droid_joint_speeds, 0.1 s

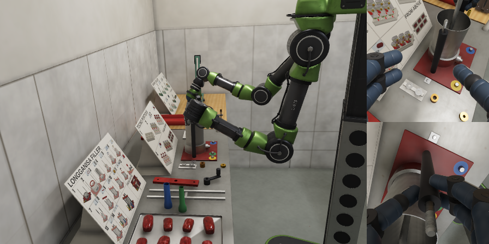R joints 0 31 80 30 -85 135, 681 -169 992, -3 0 -100, -65 -76 2, 10, tips 0 -15 145, 12 10 146, -12 12 146. L joints 13 5 115 75 -112 45, 542 125 1080, 60 -61 -51, -71 -71 1, 57, tips 0 37 146, 12 -36 147, -12 -37 146. Torso joints 687. Base. Camera -4 1304 1567, 43 -83 -36, -90 -44 -5

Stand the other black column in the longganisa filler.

[0.00, 0.06, 0.14, -0.01, -0.17, 0.10, 0.91, 0.000, 0.000, 0.000, 0.000, 0.030, 0.000, 0.000, 0.030, 0.000, 0.05, 0.07, -0.26, -0.34, 0.15, 0.62, 0.61, 0.000, 0.037, 0.010, 0.000, -0.029, 0.000, 0.000, -0.029, 0.000, 0.000, 0.000, 0.000, 0.00]
